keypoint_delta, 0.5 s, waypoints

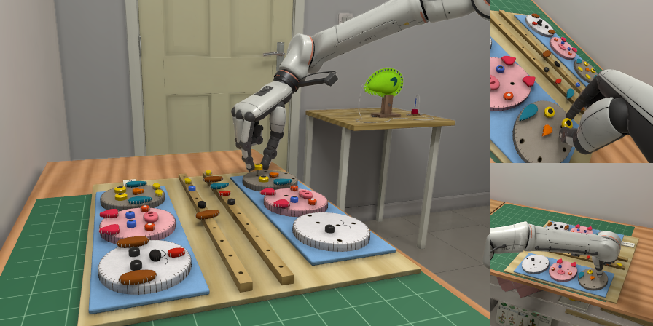R 33 256 948, -6 100 -4, -84 -7 -54, 8, tips 22 46 176, 22 87 178, 9 64 92, -14 60 82, -31 58 74. Base. Camera 321, 0 26 96, 100 -1 0

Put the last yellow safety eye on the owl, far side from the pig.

R500511500494499497506500505t501508498i501493498m500500500r500500500l501500500 B500500500
